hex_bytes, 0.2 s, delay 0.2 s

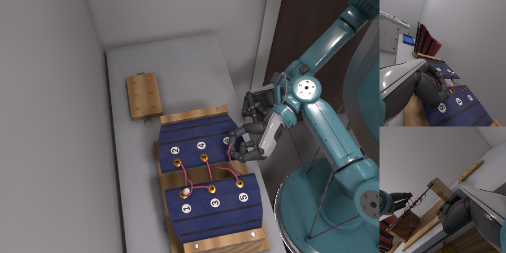R 153 862 540, -21 0 -98, -98 -1 21, 0, tips 21 44 80, 18 47 124, 6 44 74. L 64 766 407, -94 34 -4, -4 0 100, 0, tips 18 -39 106, 19 -49 107, 7 -45 63. Base. Camera 1674, -2 85 52, 100 3 0

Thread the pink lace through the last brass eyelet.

800800800800800800FFF8008008008008008008008008007C080680376380083CFFF800800800800800800800800800800800800
